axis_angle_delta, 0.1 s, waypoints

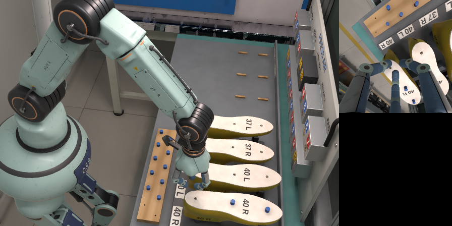R 439 -108 190, 1 0 -100, 87 50 1, 20, tips 0 -18 147, 16 9 147, -16 9 147. Base. Camera 473 -718 1137, -11 67 -74, 99 16 0

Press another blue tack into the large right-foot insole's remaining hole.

position: -6.6 1.5 -1.7; rotation: 0.51 0.86 0.07 0.4; thumb: 0.0 0.0 0.0; index: 0.0 0.0 0.0; middle: 0.0 0.0 0.0
base: 0.0 0.0 0.0
